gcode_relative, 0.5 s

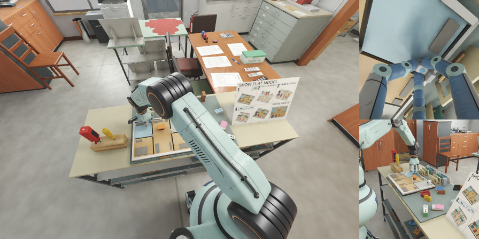R 524 338 55, 7 0 -100, 100 1 7, 11, tips 0 -11 145, 13 6 147, -13 7 146. Base. Camera 39 198 774, 55 -9 -83, -17 -99 0

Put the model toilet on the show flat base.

G91 G1 X0.2 Y0.6 Z-2.7 A0.0 B0.0 C0.0 S8.3
M100 (thumb) 0.0 -2.5 0.8
M100 (index) 15.0 2.9 6.8
M100 (middle) -16.0 1.9 6.9
